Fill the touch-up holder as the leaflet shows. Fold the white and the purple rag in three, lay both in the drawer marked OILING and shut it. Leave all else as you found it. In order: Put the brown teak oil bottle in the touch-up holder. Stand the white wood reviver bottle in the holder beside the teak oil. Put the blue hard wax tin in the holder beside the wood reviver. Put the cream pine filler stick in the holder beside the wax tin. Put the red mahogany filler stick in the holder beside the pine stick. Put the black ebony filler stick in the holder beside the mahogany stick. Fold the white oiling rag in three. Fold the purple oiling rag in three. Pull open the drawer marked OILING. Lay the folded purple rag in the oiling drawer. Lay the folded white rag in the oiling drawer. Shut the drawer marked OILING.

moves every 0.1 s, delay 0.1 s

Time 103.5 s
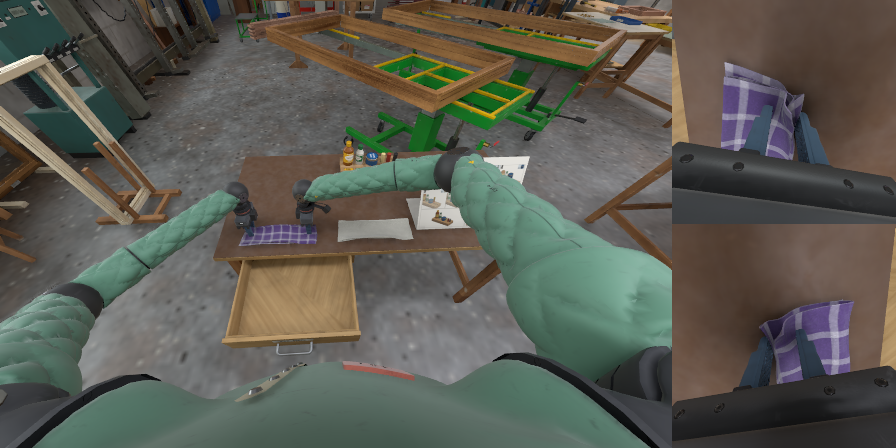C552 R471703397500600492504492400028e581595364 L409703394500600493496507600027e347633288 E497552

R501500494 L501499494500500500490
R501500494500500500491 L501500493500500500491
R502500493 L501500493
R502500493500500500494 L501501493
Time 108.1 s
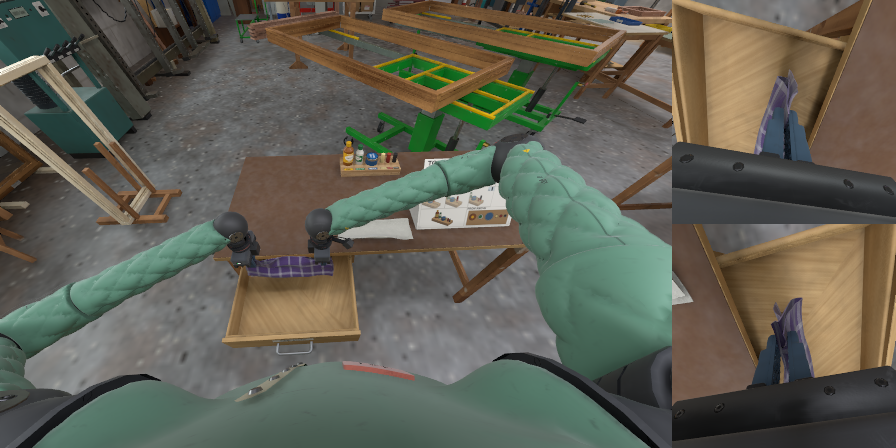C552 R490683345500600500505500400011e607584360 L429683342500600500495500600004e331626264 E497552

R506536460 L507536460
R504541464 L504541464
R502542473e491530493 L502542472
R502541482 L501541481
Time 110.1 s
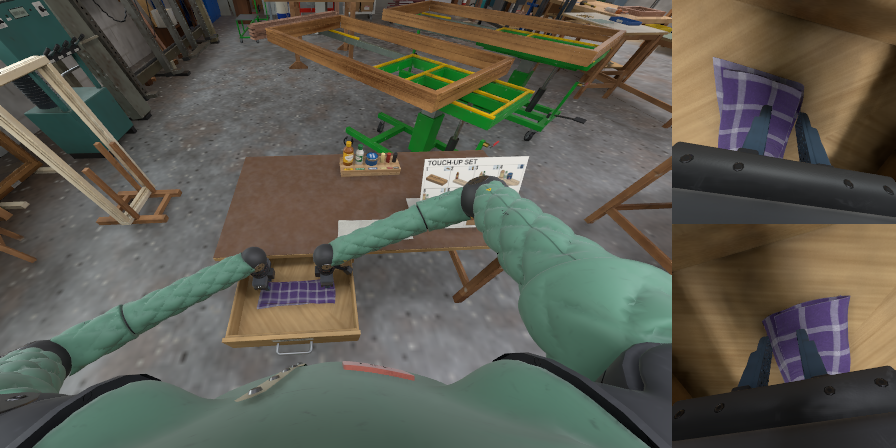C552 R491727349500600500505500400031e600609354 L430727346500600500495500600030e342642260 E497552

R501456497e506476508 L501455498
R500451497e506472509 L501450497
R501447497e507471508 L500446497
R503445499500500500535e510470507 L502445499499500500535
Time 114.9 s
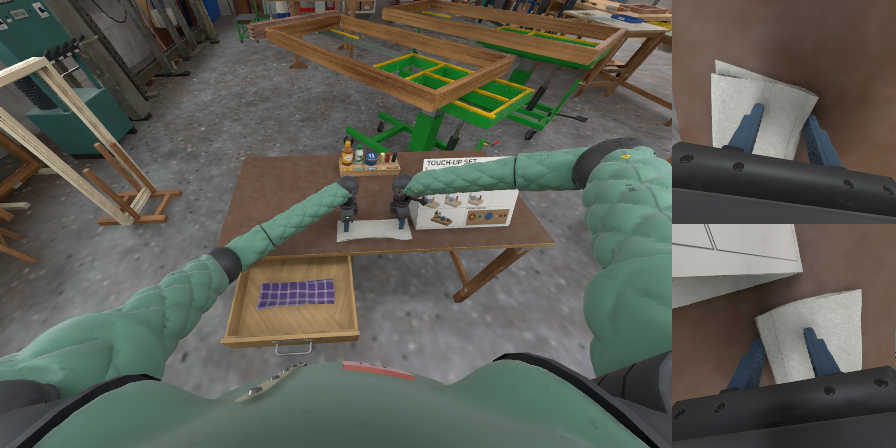C552 R571703406514599493502493400047e642575341 L511703403500600493496507600047e415649323 E497552

R500501491 L500501491
R500501490499500500490 L499501491499500500490
R500501490 L499501491
R500500491499500499490 L499501492499500500490
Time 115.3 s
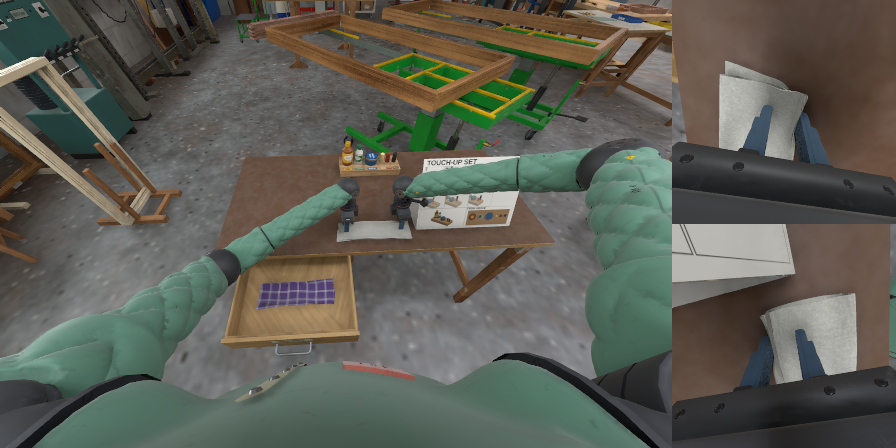C552 R571703403513599494502493400028e644575340 L511703400500600493496507600029e414650322 E497552

R500500492 L499501493
R500501493499500500491 L499501493500501500490
R500501493 L498501493
R501501493500500499495 L498502493500500500494
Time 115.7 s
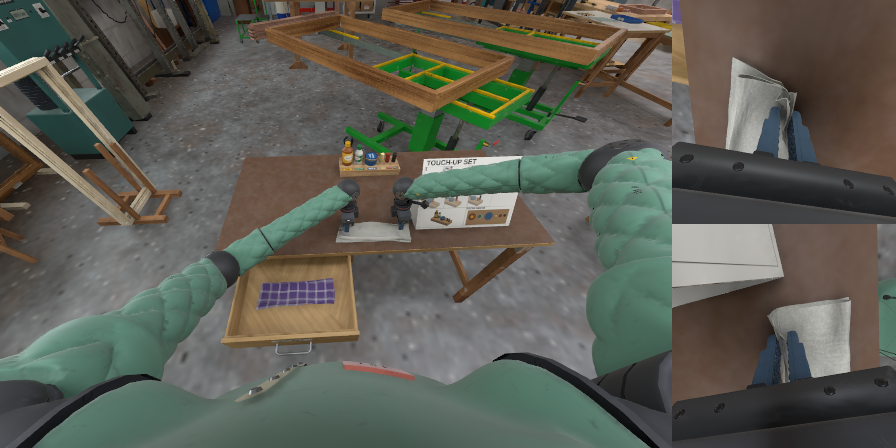C552 R571703401513599493503492400011e644575339 L511703398500600492497508600011e414651321 E497552

R501501492500500499495 L498502493500500500494
R502502492 L498503493
hold
L498502496
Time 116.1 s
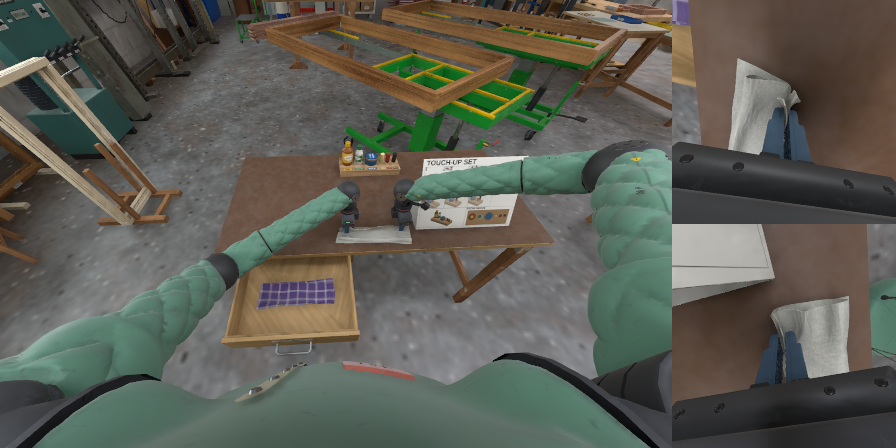C552 R571702399514599493503492400006e646575339 L511703396500600493497507600003e413652320 E497552

hold
hold
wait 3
R501491497501500499500 L498492498
R501480497502500499500 L498480498501500500500e499494507
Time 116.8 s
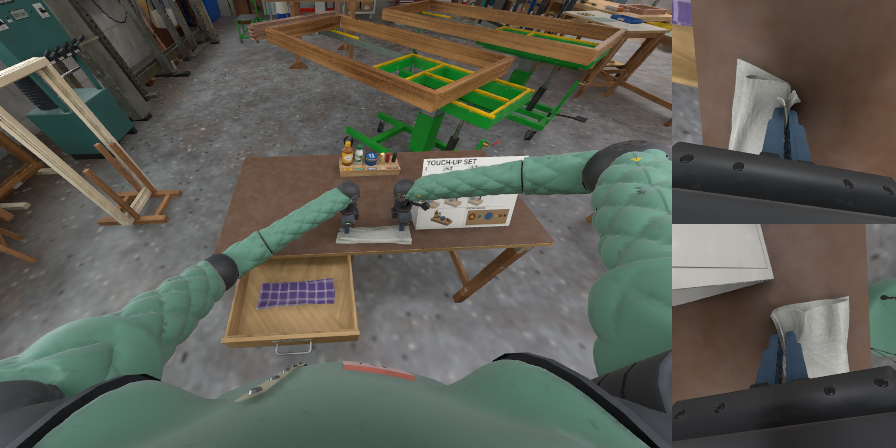C552 R571702399513599493503492400006e646575339 L511703396500600493497507600003e413652320 E497552

R501467498503500500500 L498466499503500500500e497490510
R499459499503499500500 L499458499504500500500e498489511
R499454499504499500500 L499455499503500500500e500488512
R499456498503500500500 L498457498503500500500e501488512
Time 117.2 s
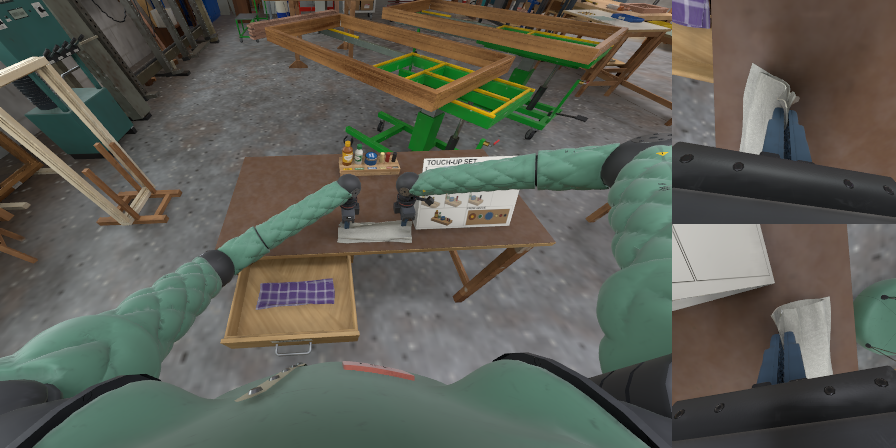C552 R572693398513599495503495400004e650569335 L511693395500600495497505600003e410649321 E497552

R499461499503500500500 L499462499503500501500e502489512
R499471499 L499471499e504491510
R499484499 L500483500501500500500
R500493500
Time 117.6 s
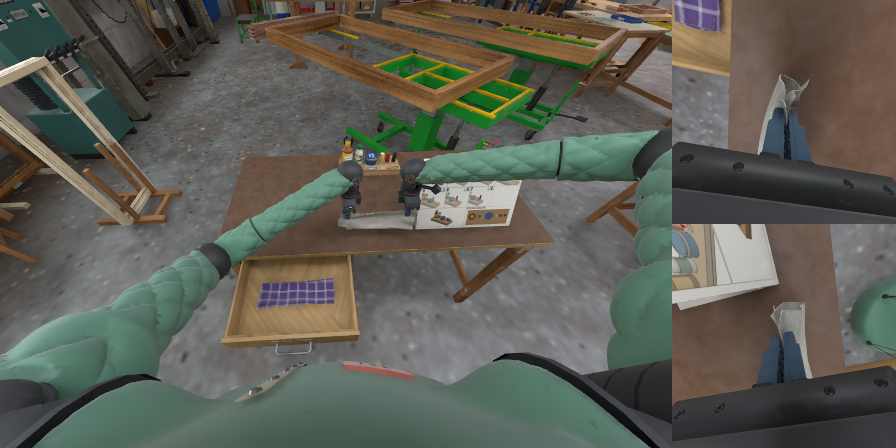C552 R572677398513599500503500400004e655561332 L511677395500600500497500600003e408646325 E497552

hold
hold
R499498498501500499500
hold
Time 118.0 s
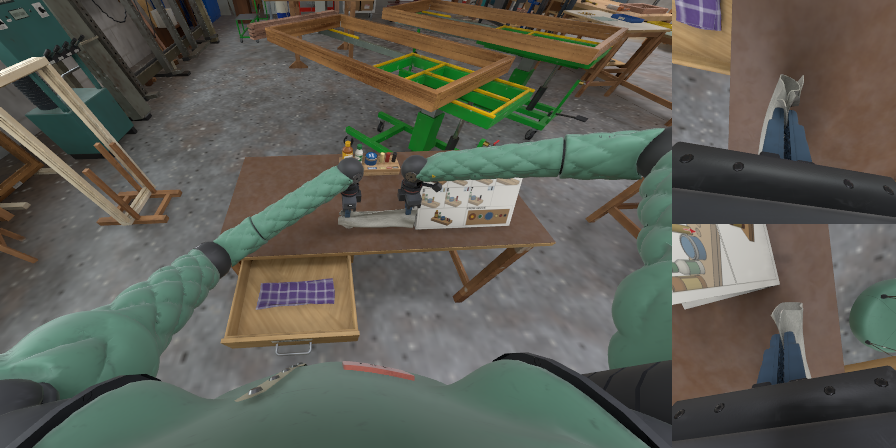C552 R572674398513599500504500400004e655561331 L511675395500600500497500600003e408645325 E497552

L498498498
R499499499 L498498497
L498498498
hold
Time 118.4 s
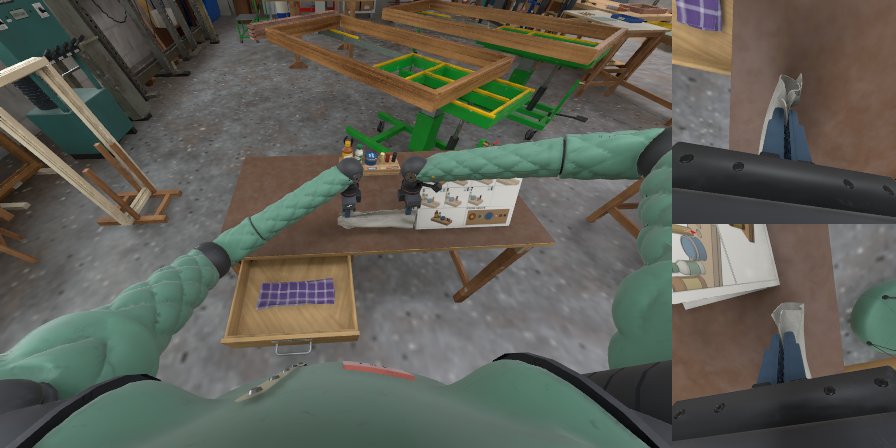C552 R572674398514599501504500400004e655561332 L511675395500600500497500600003e408645325 E497552

hold
hold
hold
R490498493500500501500 L490499492
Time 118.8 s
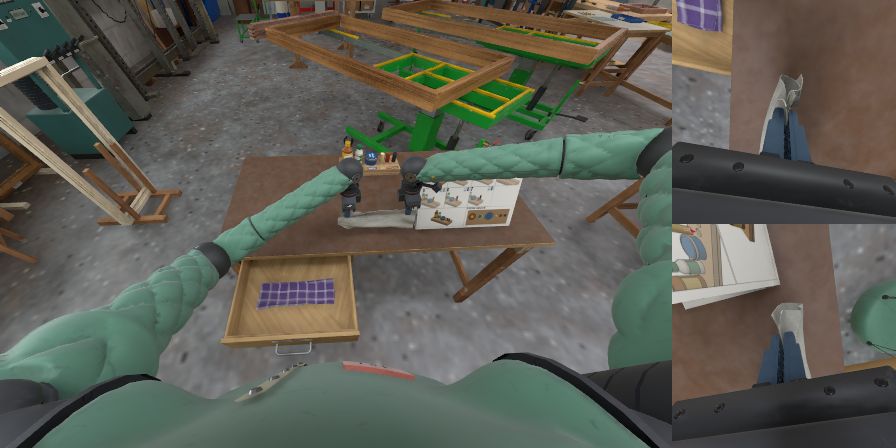C552 R572674398514599501504500400004e655561332 L511675395500600500497500600003e408645325 E497552

R480499486e489504510 L480500486
R466500477500500501500e485505514 L466501477
R456500472500499502500e481507517 L457501472500499500500
R452502468e481510517 L452502469
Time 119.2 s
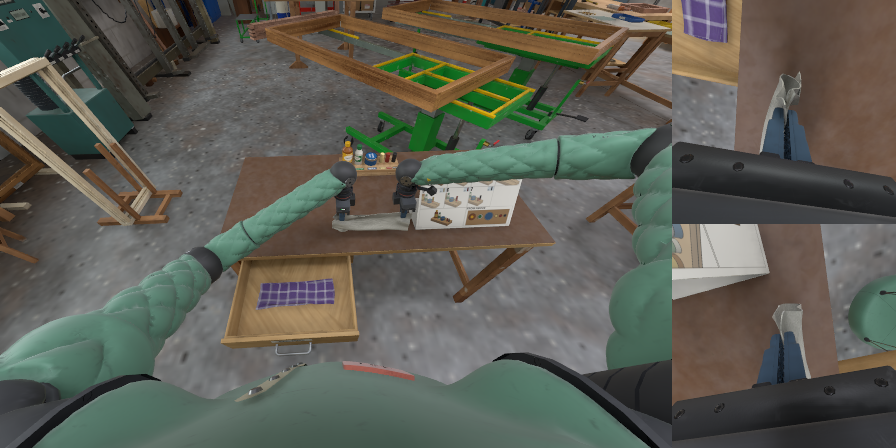C552 R564675393513599501503500400004e652561334 L503675390500600500497500600003e400647321 E497552

R452502467500500502500e478512518 L452501468
R452502467500500503500e477512518 L452502467
R453502468e475512519 L454502468
R452502467499500502500e473513520 L453502468
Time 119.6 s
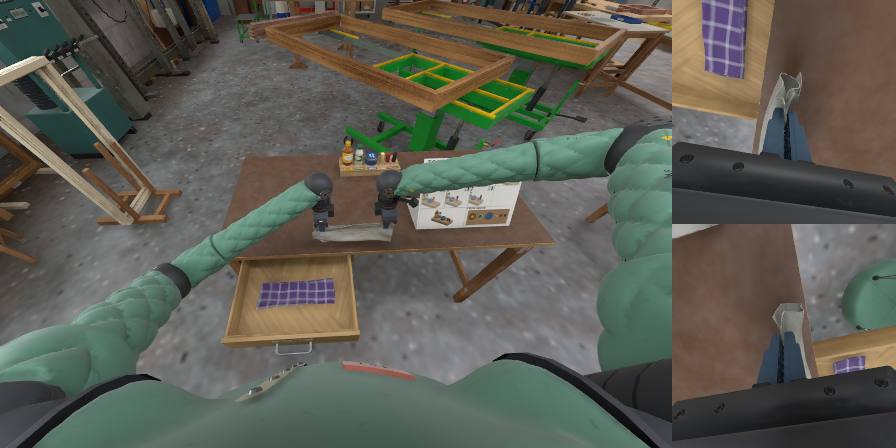C552 R545676381510600501504501400004e646564340 L485676377500600501496499600003e382648309 E497552

R451502467499500502500e469514521 L452502468
R450502468500500503500e469514520 L451502467
R451502467500500503500e466514520 L451502467
R451502467500500503500 L452502467
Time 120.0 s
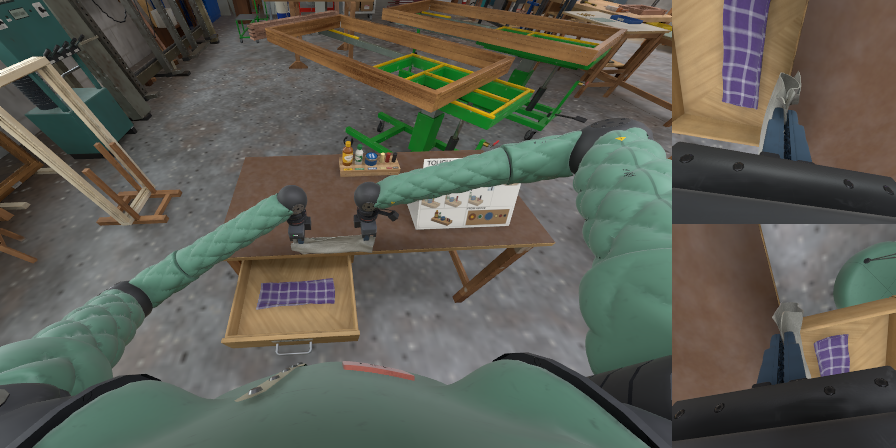C552 R526677368506600501504500400004e635569348 L465677365500600500496500600003e363646294 E497552

R453501468 L454502467e459482464
R453503465500499502500 L454503466e458478462
R455504464500499503500 L455505464e460476461
R462509460 L463508460e465478460
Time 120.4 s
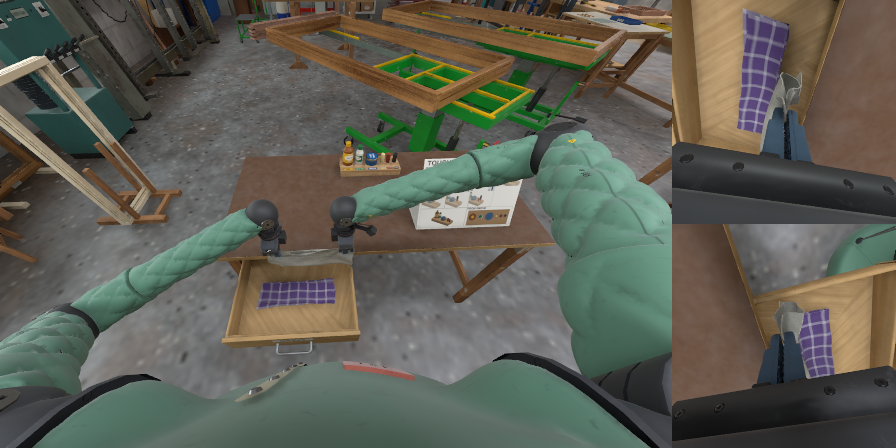C552 R506679355503600501505500400004e620575356 L446679351500600500496500600003e345638278 E497552

R469513456500500502500 L470511456e470479460
R478517451500500502500 L479516452e475482462
R487520450 L487520450e481487465
R495523448 L496523449499499500500e487492468
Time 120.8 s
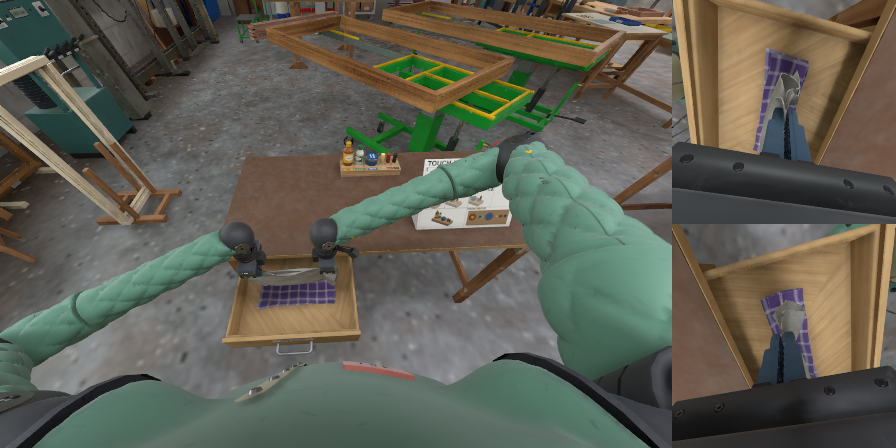C552 R493684338501600501505501400004e608585360 L433684334500600500496500600003e332629260 E497552

R501525450 L501524450e492495472
R503526449 L503526449e493496473
R504527450 L503527449e494497473
R503528455 L503528455e497500476
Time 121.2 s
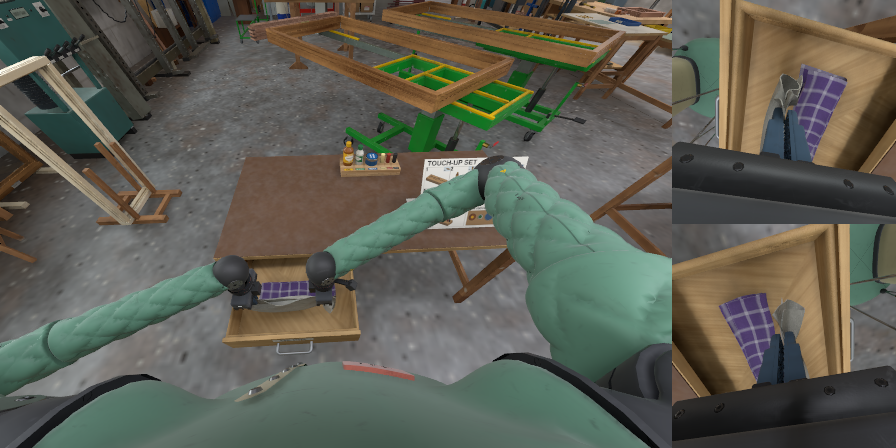C552 R491693320500600501505501400004e602599358 L432693316500600500495500600003e326626247 E497552

R503532462 L503531462e500503480
R502534480498500500500 L502534480499500500500e505509490
R502535496496500500500 L501535497497500500500e509514500
R500531510494500500500 L500531510493500500500e512517510
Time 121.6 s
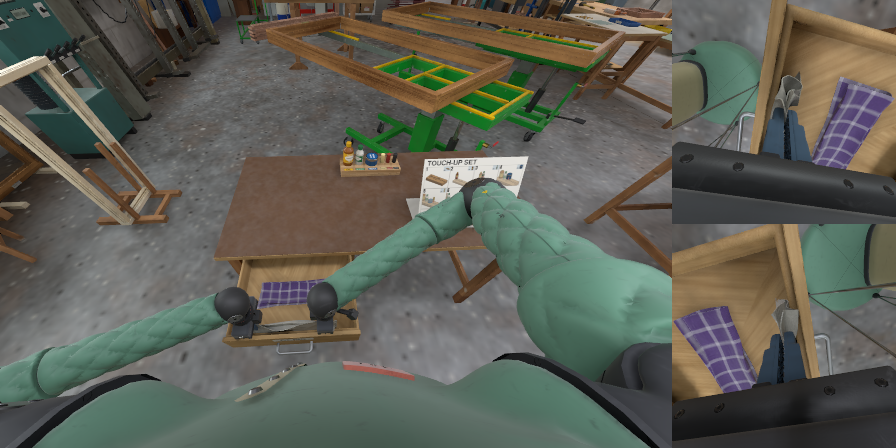C552 R492708303500600500505500400004e599612355 L433707300500600499495501600003e326627239 E497552

R500527515491500500500 L500526516491500500500
R500523518490500500500 L500522518491500500500
R500523518490500500500 L501522517490500499500
R500522517490500500500 L500522516490500499500
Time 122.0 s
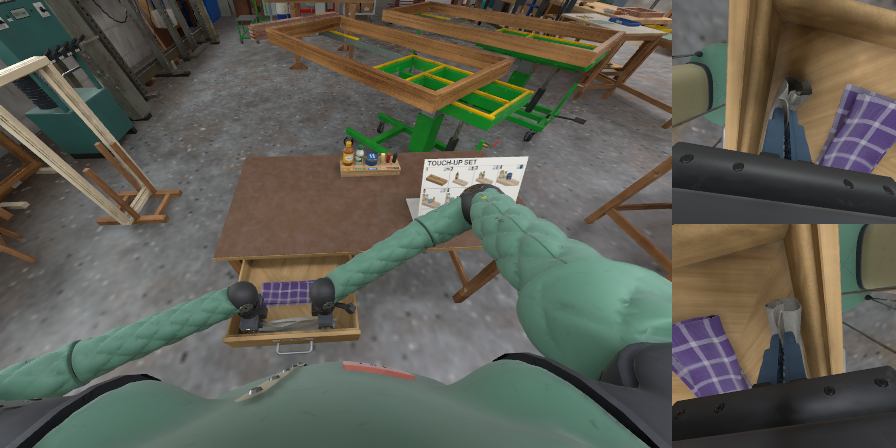C552 R492720308501599488505488401004e600614352 L432720305500599488495512599003e331634243 E497552

R500521516490500500500 L499522516490500500500
R500519515491500500500 L500520515491500500500
R500517514493500500527 L500516514493500500527
R500509512496500500500 L500508512
